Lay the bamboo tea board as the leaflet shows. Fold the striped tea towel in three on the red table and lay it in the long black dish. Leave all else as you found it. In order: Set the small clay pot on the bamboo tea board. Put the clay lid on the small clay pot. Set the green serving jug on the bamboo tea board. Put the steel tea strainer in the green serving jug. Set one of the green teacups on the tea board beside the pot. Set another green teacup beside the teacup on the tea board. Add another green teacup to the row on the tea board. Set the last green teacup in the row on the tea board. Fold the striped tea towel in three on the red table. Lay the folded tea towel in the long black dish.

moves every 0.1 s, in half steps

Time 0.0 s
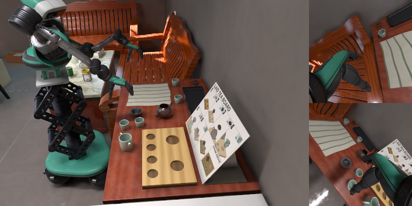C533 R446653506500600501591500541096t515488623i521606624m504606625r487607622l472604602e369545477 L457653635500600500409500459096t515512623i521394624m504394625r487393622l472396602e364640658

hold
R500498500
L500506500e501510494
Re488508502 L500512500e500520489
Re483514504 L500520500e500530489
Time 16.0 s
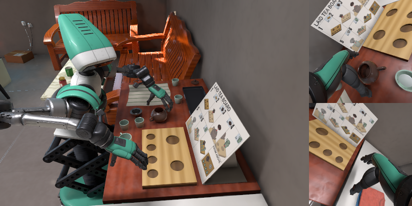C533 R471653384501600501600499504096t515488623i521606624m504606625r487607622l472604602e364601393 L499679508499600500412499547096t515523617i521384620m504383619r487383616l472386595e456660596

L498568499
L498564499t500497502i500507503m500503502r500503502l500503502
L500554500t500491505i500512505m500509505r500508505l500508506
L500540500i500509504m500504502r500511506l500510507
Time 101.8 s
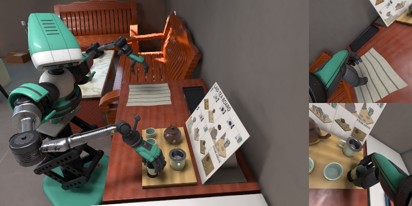C533 R491681406500600500596500472046t515515625i521575625m504578626r488571621l473572610e387630382 L469651571500600500400500507055t515488624i521418625m504418625r488418622l472415610e388631629

Ri500499500
Rt500504499
Ri500498500
hold
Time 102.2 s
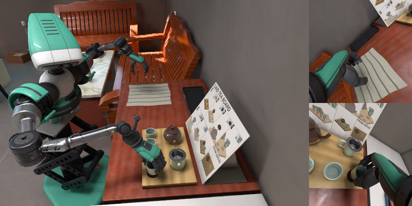C533 R491681406500600500596500472046t515516624i521576626m504578626r488571621l473572610e387630382 L469651571500600500400500507055t515488624i521418625m504418625r488418622l472415610e388631629

Rt500506499i500496499m500498499
R499500502t500508499i500495499m500497499
R498512506497500503500t500509499
R496526509495500507500r500499500
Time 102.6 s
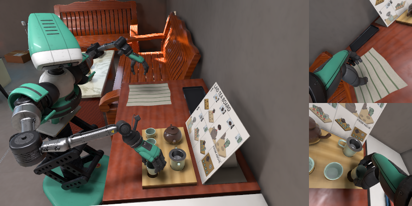C533 R491682406499600499596500472045t515516624i521575625m504577625r488571621l473572610e387630383 L469651570500600500400500507055t515488624i521418625m504418625r488418622l472415610e388631629

R499528508496500505500
R500522504
R498518499
R498518499
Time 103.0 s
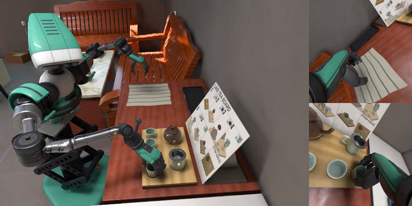C533 R491687407497600497596502472045t515517624i521575625m504577625r488570621l473572610e388632383 L469651571500600500400500507055t515488624i521418625m504418625r488418622l472415610e388631629

hold
R500504500
L499500502
R500500500499500502500
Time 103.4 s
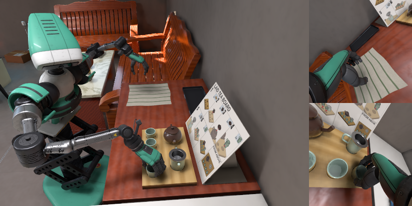C533 R491688407497600497596502472045t515517624i521575625m504577625r488570621l473572610e388632383 L469651571500600500400500507055t515488624i521418625m504418625r488418622l472415610e388631629

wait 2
Rt501506500i499497500
Rt500502500i500499500m500499500
Rt500499500i500501500m500501500r500501500l500501500
Rt500499500i500501500m500502500r500502500l500502500
Rt500498500i500502500m500502500r500503500l500503500
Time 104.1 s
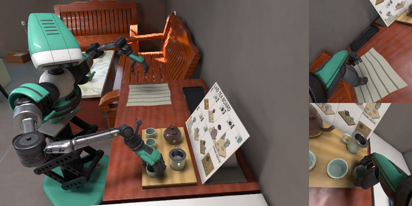C533 R491688407496600497596502472048t515515624i521576625m504579625r488572621l473574610e389632384 L469651571500600500400500507055t515488624i521418625m504418625r488418622l472415610e388631629

Rt500498500i500503500m500503500r500503500l500503500
Rt500495500i500507500m500506500r500507500l500507500
Rm500504500r500511500l500508500
Rl500507500
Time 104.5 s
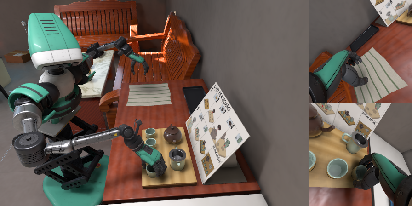C533 R491688407496600497596503472058t515511624i521583625m504584625r488581621l473582610e389632384 L469651571500600500400500507055t515488624i521418625m504418625r488418622l472415610e388631629

Rl500506499
R497496501t500498500i500502500m500501500r500503500l500505500 L501502498
R497476501t500495500i500505500m500505500r500505500l501503500 L504516491500502500500
R498454506t500502500i500498500m500498500r500498500l500498500 L510534482500506500500
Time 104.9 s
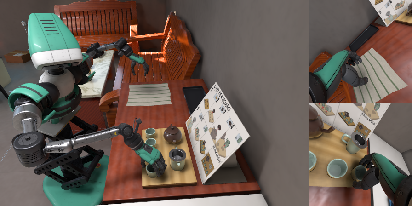C533 R490685407497600497596502472064t515507625i521586625m504586625r488586621l473587610e389632383 L470654569500600500400500508055t515488624i521418625m504418625r488418622l472415610e388631629

R494438528t500507500m500498500 L516556474498510499500
R487438555t500502500i500498500m500498500r500498500l499500499 L521570468498512499500
R480448581501498498500t500502500i500499500m500499500r500499500l500500499e512474507 L525580463498514499500
R474460595t500499500i500499500m500498500 L526584459501514498500
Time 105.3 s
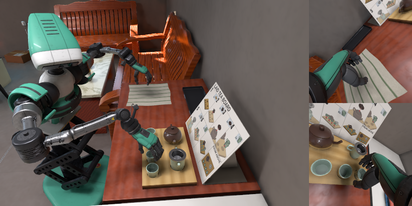C533 R487674419498600497596501472057t515512625i521583625m504583625r488583621l472585609e390628384 L474668563500600500401500517055t515488624i521418625m504418625r488418622l472415610e391631629

R473470604m500498500l500499500 L526580461499512497500
R472474605502500501500 L521570466499510497500
R471482607502498501500 L517554475498508499500
R471488607502498501500e538486527 L512538481499506497500
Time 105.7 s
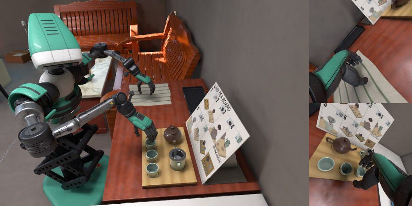C533 R482670441499600497596501473055t515512625i521582625m504582625r488583621l472584609e395625388 L479682556500600499403500524055t515488624i521418625m504418625r488418622l472415610e398631627

R471498607e544486534 L506520492501504498500
R471504607e548488540
R471512607502498501500
R472516605
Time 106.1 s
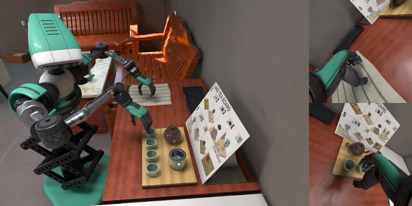C533 R476671463499600498596500474055t515512625i521582625m504582625r488583621l472584609e405623396 L479683556501600500403501525055t515488624i521418625m504418625r488418622l472415610e400631627

R472522605503498499500
R472526605
R471530603e549504567
R471532601
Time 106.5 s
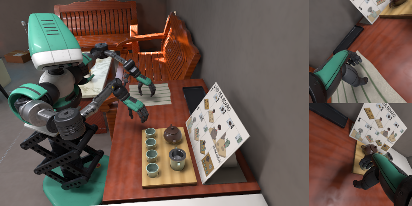C533 R470676484500600499597500474055t515512625i521582625m504582625r488583621l472584609e416625408 L479683555501600500403501525055t515488624i521418625m504418625r488418622l472415610e400632627

R474532595
R476532586501498498500
R482526566
R487518545
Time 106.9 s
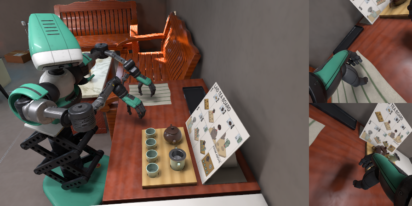C533 R466682501501600499597499475055t515512625i521582625m504582625r488583621l472584609e423628422 L479683556501600500403501525055t515488624i521418625m504418625r488418622l472415610e400632627

R492510523502500501500
hold
hold
hold
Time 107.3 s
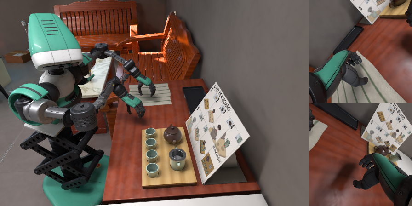C533 R465683502501600500597499475055t515512625i521582625m504582625r488583621l472584609e424629424 L479683555501600500403501525055t515488624i521418625m504418625r488418622l472415610e400632627

hold
B500501501
B502506510
B504516527
B507527544
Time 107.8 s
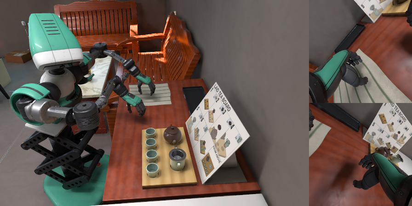C533 R467683508501600501598499478055t515512625i521582625m504582625r488583621l472584609e428629429 L478683561501600501402501522055t515488624i521418625m504418625r488418622l472415610e397632631

L503504508497500501500 B508535557
B509539564
B509539563
B508534555
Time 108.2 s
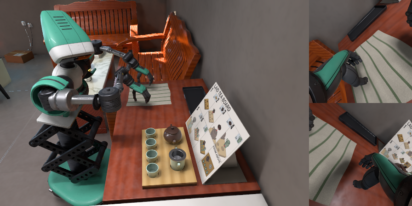C533 R472683544501600500600499495055t515512625i521582625m504582625r488583621l472584609e447629458 L474684598501600499400501505055t515488624i521418625m504418625r488418622l472415610e382632652

B506525541
B503513522
hold
hold
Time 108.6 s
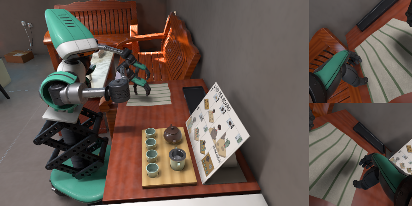C533 R471683559501600499600499503055t515512625i521582625m504582625r488583621l472584609e453629472 L470684614501600499400501497055t515488624i521418625m504418625r488418622l472415610e373632660

R500498496
hold
hold
hold
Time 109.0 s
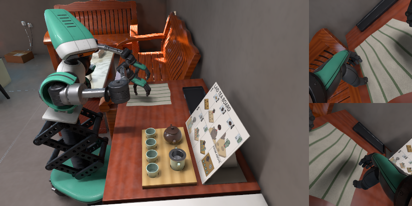C533 R471683559501600500600499503055t515512625i521582625m504582625r488583621l472584609e453629472 L470683614501600500400501497055t515488624i521418625m504418625r488418622l472415610e374632660

hold
hold
hold
hold
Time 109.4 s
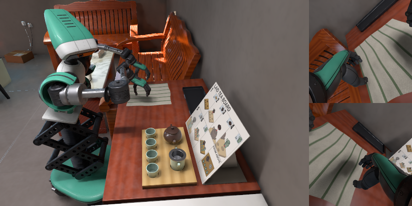C533 R471683559501600500600499503055t515512625i521582625m504582625r488583621l472584609e453629472 L470683613501600500400501497055t515488624i521418625m504418625r488418622l472415610e374632660

R500524496 L500524496
R500548491 L500548491
R500564491 L498562490500498500500
R500560496 L500560496
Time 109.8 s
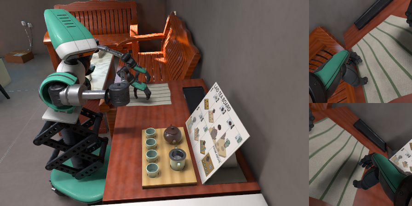C533 R471691557501600500600499503055t515512625i521582625m504582625r488583621l472584609e453633471 L470691612501600500400501497055t515488624i521418625m504418625r488418622l472415610e375632660

R498548499e499518502 L498548499
R498534499 L498534499
R498516499 L498516499
hold
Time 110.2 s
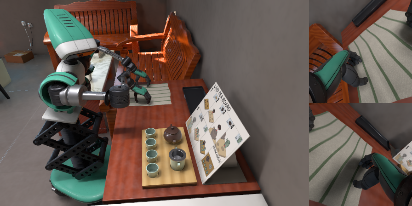C533 R471698557501600501600499503055t515512624i521582625m504582625r488583621l472584609e453635472 L470697612501600500400501497055t514488624i521418625m504418625r488418622l472415610e377633660

hold
hold
L499510502t501501501
R500508500t500502500i500497500m500498501r500497500l500496500 L499508502t501497501i500503500m500503501r500503500l500501500
Rt500508500i500492500m500492501r500492500l500490500 Lt501492500i500508500m500508500r500509500l500507500
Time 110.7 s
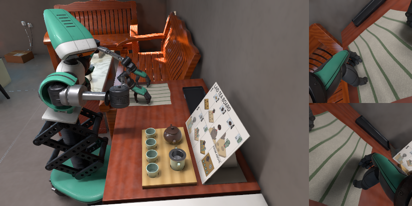C533 R471698557501600501600499503054t515512624i521581625m504581625r488581621l472582609e453635472 L470697612501600500400501497053t514487625i521419625m504419625r488419622l472416610e377633660

Rt500511500i500488500m500489501r500488500l500487500 Lt501488500i500512500m500512500r500512500l500511500
Rt500511500i500488500m500488500r500488500l500487500 Li500512500m500512500r500513499l500510500
Rt500511500i500489500m500488500r500489500l500494500 Lt501489500i500511500m500511500r500506499l500510500
Rt500510500i500495500m500495500r500495500l500496500 Lt501502500i500506500m500505500r500506500l500504500
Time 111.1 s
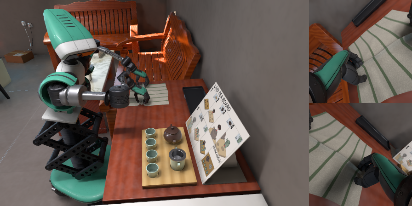C533 R471697557501600501600499503030t515522625i521567626m504567625r488567622l472569609e453635472 L469697611501600500400501497031t514480625i521433626m504433625r488432621l472429610e377633660

Rt500505500i500496500m500496500r500497500 Lt501496499i500503499r500505500l500505499
Rt500506499 Lt502483497i500508498m500504499r500507500l500508499
R503508499498500499500t501511497i500494498m500497499r500494500l500494500 Lt503472493i499513496m500506498l500507500
Rt502522494i499488497m500494499r500493500l501494500 L501508503t503472492i499513496m500507498
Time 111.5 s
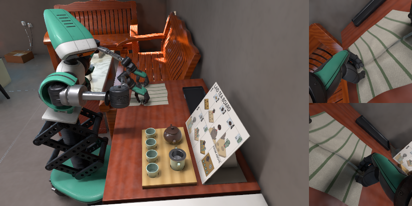C533 R471698557501600500600499503018t515531623i521562625m504564624r488563622l472564609e453635472 L470698612501600500400501497006t516462621i520443623m504439623r488439621l472437609e377633660

Rt503524492i499486496m501493498 Lt502481493i500511497m500507498r500504500l500504500
Rt502516494i499491497l500497500 Lt501491497i500507499m500504500r500504500l500504500
Rt500506498i500496499m500498500r500497500l500497500 Lt500496499i500505499r500504500l500505500
Rt501513495i500491497m500496499l500497500 Lt501488496i499510497m500504500r500504500l501504500
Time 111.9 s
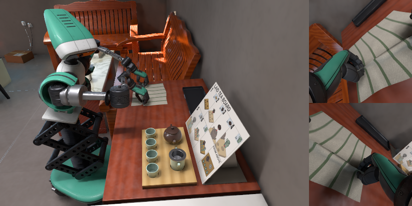C533 R471698557501600500600499503001t516541621i520557623m504559623r488558622l472560609e453636472 L470698612501600500400501497000t516459621i521444623m504444623r488443621l472442609e377633660

Rt502515494i500490497m500495499r500497500l500497500 Lt501485494i499512496m501505499r500504500l501504500
Rt502516493i500489496
Rt502517493i499488496m500494499r500498500l500498500 Lt502484494i500514496m500504499r500503500l500503500
R498494499m500494498r500498500l500498500 L497496501t502484493m500504499r500503500
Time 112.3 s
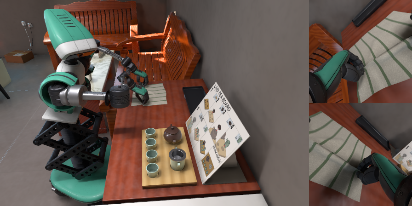C533 R471698557501600500600499503000t517542621i521557624m504557624r488555622l472557609e453635472 L470698612502600500400502497000t516458621i521444625m504447623r488447622l473446609e377633660

R498478499i499487496m500494498 L497480501t502483493i499515495m500505499l500502500
R501464498t502518492i500486495m500493498r500497500l500498500 L499466502t502482492i498516494m500506498r500503500l500503500
R501460498t502519492i500485495l500498500 L499460502i498516494
R500468500t502520491l500498500 L499468502t502481492i499517494r500502500l500503500
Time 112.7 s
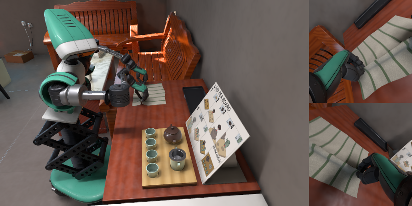C533 R471691557501600500600499503000t517541622i521556625m504556625r488552622l472554609e453633471 L470691612501600500400501496000t516458622i522445626m504449624r488451622l472449609e375632660

Ri499485494m501493497r500498500l500498500 Li498517493m501506498r500502500
R500496500t502522490i498485494m501492497l500498500 L500496500t502480491l500502500
Lt502479491i497518493m501506498r500502500
hold
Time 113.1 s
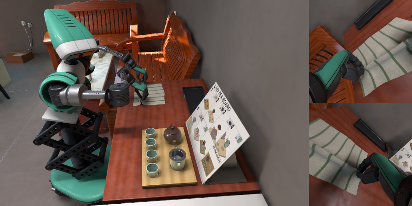C533 R471690557501600500600499503000t516541622i520556625m504555625r488551622l472552609e453632471 L470690612501600500400501497000t516458622i517445626m504450624r488453622l472451609e375632660

Rt502522490i500484494r500499500l501499500
Lt503477490i503520492m500506497
Rt502523490m500492497
Ri499484493r500499500l500499500
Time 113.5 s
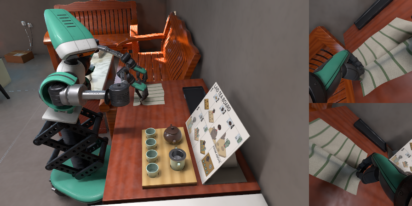C533 R471690557501600500600499503000t517541623i522555626m504555625r488550622l473551609e453632471 L470690612501600500400501497000t516458623i517445626m504450624r488453622l472451609e375632660

Ri498483493 L501500503m501507497
R511488500500498500500t501524489m500491496r500499500 L512488503i502521492
R528474501r500499500l500499500e500482496 L525474502
R544466499e501478494 L540466502500498500500t502476489
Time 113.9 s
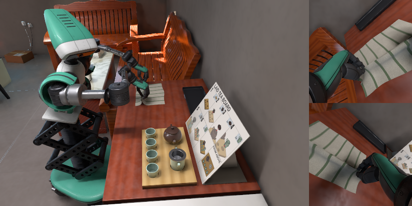C533 R475687557501600500600499504000t517541623i520555626m503554625r488549622l472550609e453631471 L473687612501600500400501496000t518459623i522445627m504452624r488453622l472451609e377632660

R554470502500498500500i499482493e500484496 L552468501i498521491
R560480502r500499500e500494500 L558482501m500506497
R564490504e499498502 L562492503
R565502502503500499500t503525488m501491496l500499500e500504504 L561502505
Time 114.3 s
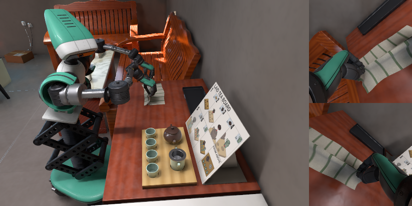C533 R487684558501600499600499505000t516540623i518555626m503554625r488548622l472550609e453629471 L485684612500600499400500496000t518458623i521445627m503453624r488453622l472451609e388633659

R565506502e501506507 L563506506t501475488
R561514500e502508512 L558514503
R555520500 L551520503
R546522500 L542524503
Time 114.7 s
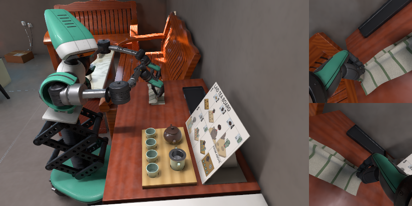C533 R499687559500600500600500505000t516540623i518555626m503553625r488548622l472549609e453630473 L497687613500600499400500496000t518458623i521445627m503453624r488453622l472451609e398634656

R537526501 L535526504
R532528501 L531528505e526502490
R530532500 L529532504
R529532499 L527532503
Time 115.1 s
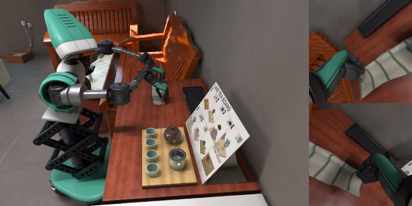C533 R506692559501600500600499505000t516540623i518555626m503553625r488548622l472549609e453634476 L503692613500600499400500496000t518458623i521445627m503453624r488453622l472451609e404635654

R524530500 L523530503
R516520498 L514518502
L506508502
L499502502
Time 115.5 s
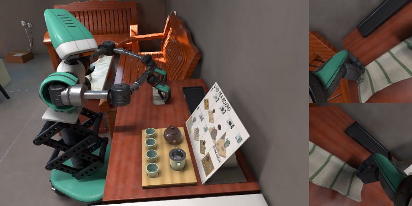C533 R509696559501600500600499505000t516540623i518555626m503553625r488548622l472549609e453636477 L506696613501600499400501496000t518458623i521445627m503453624r488453622l472451609e407636652

hold
hold
Rt502521491i502485494m501495497r499502500l499502500 Lt500480491i499518493m501502498r500497500l500498500
Rt501506497i502496497m501502499r499508500l499508501 Lt499495497i500504497m501493500r500492500l499491501
Rt500493501i502507500m501509500r500513501l499515501 Lt497509501i500493499m500487501r500488500l499485500
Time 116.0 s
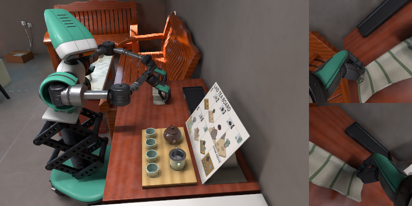C533 R509696559501600500600499505000t516540623i519555626m503555625r487550622l472551609e453636477 L506696613501600499400501496000t518458623i522445627m504451624r488450622l472448610e407636652

Rt499489501i502509499m501510500r500516501l501514500 Lt497513501i499488499m500486501r500485501l500483500
Rt498487502i502510500m501509500r500510500 Lt497515502i500490499m500488502r500489500l501490499
Rt499493501i501505500m500504500r500505499l501505499 Lt499507501i500495500m500494501
hold
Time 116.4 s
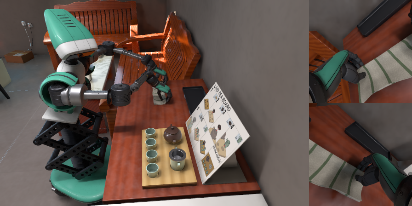C533 R509696559501600500600499505021t515529625i521565625m504565625r487564622l473565609e453636477 L506696614501600500400501496022t515472624i521434625m504436626r488436622l472433609e406636653

Rl500502500 Li500501500r500499500
R499482502t500498500i500502500m500502500r500503500l500503500 L498482499t500501500i500499500m500497500r500497500l500498500
R499460502t500499500i500501500m500501500r500501500l500501500 L498458499t500500499i500501500m500499500r500499500l500499500
R497448501500492500500t500494500i500506500m500506500r500506500l500506500 L498448499501508498500t500505500i500495500m500494500r500494500l500494500
